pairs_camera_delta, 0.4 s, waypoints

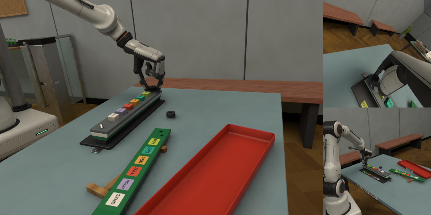R -36 -86 920, 9 92 37, 99 -12 5, 12, tips 22 43 176, 22 90 178, 10 64 89, -14 61 79, -31 60 72. Base. Camera 1182, -9 -92 -37

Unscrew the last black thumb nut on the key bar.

position x=+0 y=+0 z=+0 rotation rx=-0.1 ry=-0.1 rz=+0.0 grip=+5 thumb thumb_x=+0 thumb_y=-4 thumb_z=+0 index index_x=+0 index_y=+4 index_z=+0 middle middle_x=+0 middle_y=+0 middle_z=+0 ring ring_x=+0 ring_y=+0 ring_z=+0 little little_x=+1 little_y=+0 little_z=+0 | base forward=+0 left=+0 turn_left=+0.0
